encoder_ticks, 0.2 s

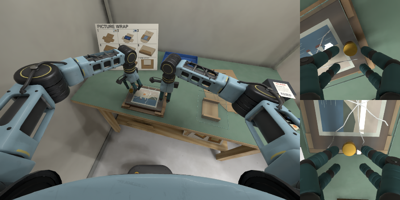R joints 69 25 -77 85 71 -91 70, 505 -86 68, 1 1 -100, 98 -22 0, 37, tips 19 -26 131, 19 27 131, -19 26 131, -19 -27 131. L joints 85 18 -98 63 90 -79 -85, 571 103 67, -1 0 -100, 65 76 -1, 36, tips 18 26 131, 19 -26 131, -19 -26 131, -19 26 131. Torso joints 767. Base. Head 0 55. Camera 127 0 576, 57 0 -82, 0 -100 0
2833,2337,1172,3020,2851,1008,2847,37,19,-26,131,19,27,131,-19,26,131,-19,-27,131,3011,2255,933,2763,3074,1148,1076,36,18,26,131,19,-26,131,-19,-26,131,-19,26,131,767,0,0,2048,2049,2674

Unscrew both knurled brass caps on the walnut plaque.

2796,2327,1213,3044,2813,974,3289,37,19,-26,131,19,27,132,-19,26,131,-19,-27,131,3011,2264,935,2803,3065,1144,681,36,18,26,131,19,-26,131,-19,-26,131,-19,26,131,766,0,0,2048,2049,2673
